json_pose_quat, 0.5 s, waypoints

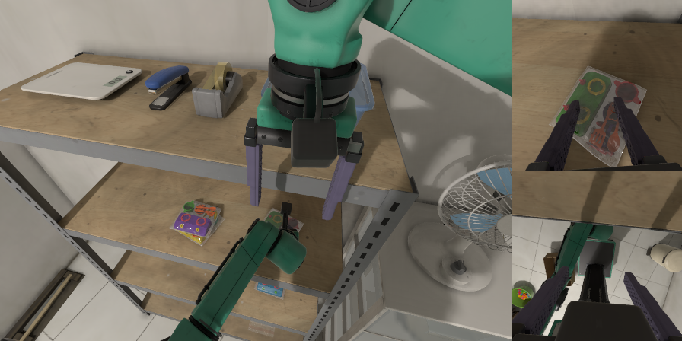R 329 20 418, 0 0 -100, 0 -100 0, 80. L 543 49 30, 70 15 -70, 22 -98 1, 49. Camera 133 19 655, 70 17 -69, 24 -97 0
{"right": {"position": [0.329, 0.020, 0.418], "rotation": [0.000, -1.000, 0.000, 0.000], "gripper": 0.080}, "left": {"position": [0.543, 0.049, 0.030], "rotation": [0.040, -0.916, -0.101, -0.386], "gripper": 0.049}}

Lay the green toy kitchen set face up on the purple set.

{"right": {"position": [0.330, 0.021, 0.418]}, "left": {"position": [0.466, 0.101, 0.025], "rotation": [0.076, -0.915, -0.235, -0.317], "gripper": 0.050}}
